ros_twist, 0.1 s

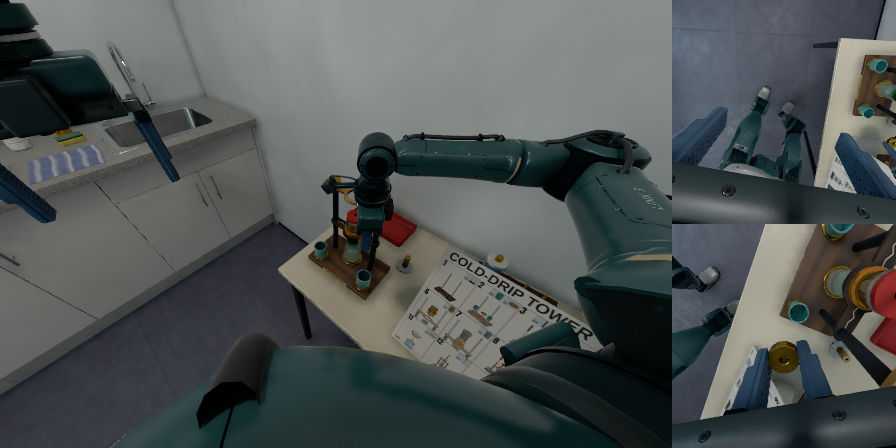R 409 -197 275, 0 0 -100, 92 -39 0, 27. L 389 152 514, 0 0 -100, 33 -94 0, 110. Base. Head -18 45. Camera 107 -26 666, 67 -22 -71, -32 -95 0

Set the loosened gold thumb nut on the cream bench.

right_twist: {linear: {x: -0.012, y: 0.023, z: -0.073}, angular: {x: 0.00, y: 0.02, z: -0.73}}
right_gripper: {position: 0.000}
left_twist: {linear: {x: 0.000, y: 0.000, z: 0.000}, angular: {x: 0.00, y: 0.00, z: 0.00}}
left_gripper: {position: 0.110}
cmd_vel: {linear: {x: 0.000, y: 0.000}, angular: {z: 0.00}}
head: {pan: 0.00, tilt: 0.00}
